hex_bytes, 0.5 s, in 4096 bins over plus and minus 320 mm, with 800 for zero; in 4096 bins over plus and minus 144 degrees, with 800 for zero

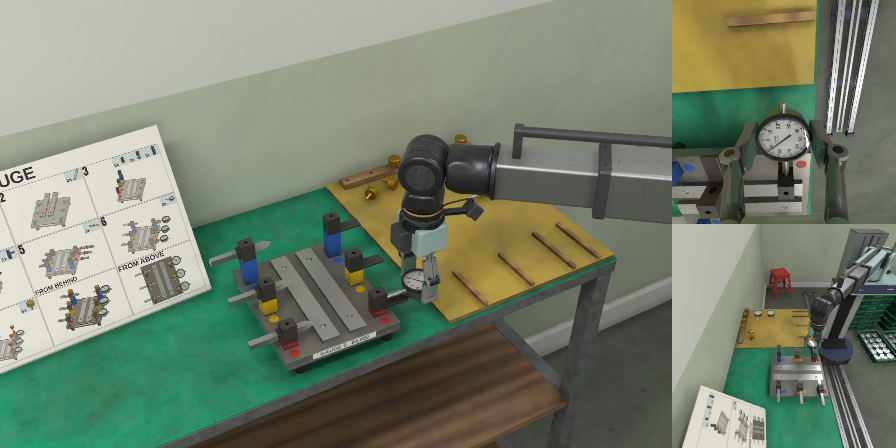R 112 850 966, 0 100 0, 44 0 -90, 54. Base. Camera 926, -2 60 80, 100 3 0

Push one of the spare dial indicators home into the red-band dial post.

7607FC802800800800899800800800
